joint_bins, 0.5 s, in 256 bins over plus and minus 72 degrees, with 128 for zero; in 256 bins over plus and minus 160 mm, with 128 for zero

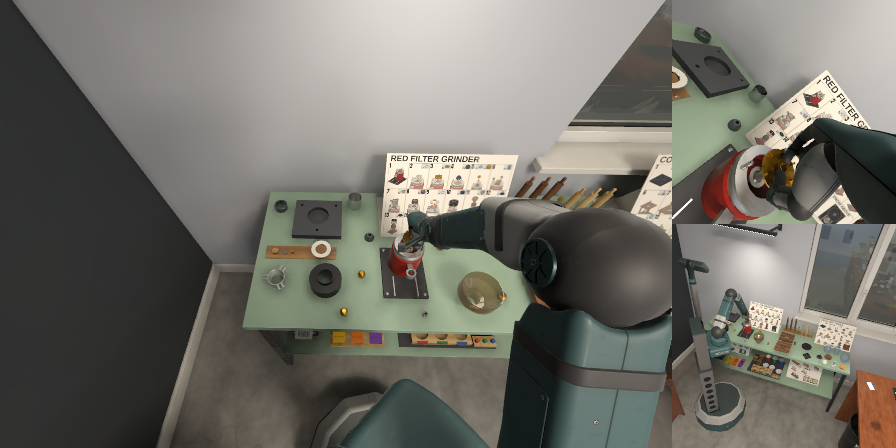R joints -46 37 110 -5 -9, 451 418 163, 8 -6 -100, 60 80 0, 6, tips 18 32 107, 18 61 108, 6 45 63. Torso joints 719. Base. Head 49 54. Camera -13 228 861, 38 44 -81, 76 -65 0

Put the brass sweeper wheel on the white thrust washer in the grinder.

128 132 127 125 128 9 126 112 136 124 144 138 128 128 128 128 128 128 128 128 128
